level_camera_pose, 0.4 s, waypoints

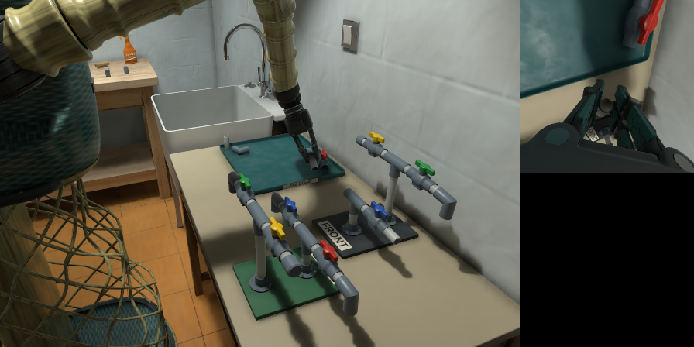R 159 544 1114, 36 90 -25, 92 -39 -8, 21. Base. Camera 653, -1 48 88, 100 2 0
R540636528536590475592461492021 B500500500

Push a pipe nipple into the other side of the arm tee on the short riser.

R547637497539575447592469525000
